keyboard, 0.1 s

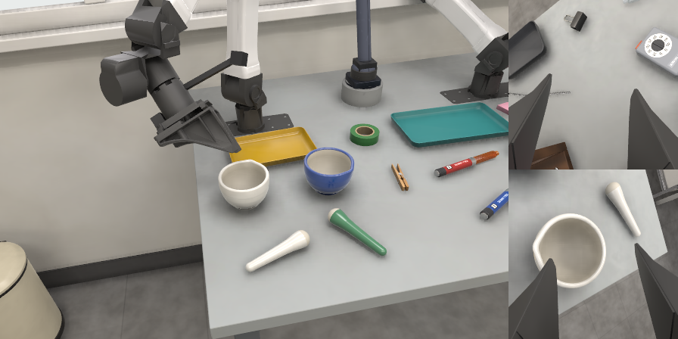R -58 371 557, 49 71 -50, 0 -57 -82, 75. L 597 362 689, 11 65 -75, -78 53 35, 75. Camera 1289, -4 60 80, 100 6 0

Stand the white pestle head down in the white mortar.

R> d2 s9 i1 q2 j1
